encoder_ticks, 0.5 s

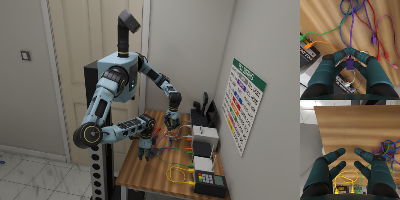R joints -17 60 -27 139 37 -86 -36, 248 -235 98, 1 0 -100, 0 100 0, 20, tips 19 -18 131, 19 18 131, -19 18 131, -19 -18 131. L joints 47 27 -74 108 52 -95 42, 370 49 126, 0 0 -100, -85 53 0, 0, tips 19 3 130, 19 -6 132, -19 -15 131, -19 15 131. Torso joints 870. Base. Camera 367 -1021 798, -13 90 -41, 98 17 6
1859,2734,1736,3629,2471,1066,1637,20,19,-18,131,19,18,131,-19,18,131,-19,-18,131,2579,2356,1201,3278,2638,967,2521,0,19,3,130,19,-6,132,-19,-15,131,-19,15,131,870,0,0,2048

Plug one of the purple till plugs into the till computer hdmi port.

1859,2734,1736,3629,2471,1067,1637,20,19,-19,131,19,18,131,-19,18,131,-19,-18,131,2579,2355,1201,3278,2637,967,2522,0,18,-24,111,19,38,94,-19,27,100,-19,-27,100,870,0,0,2048
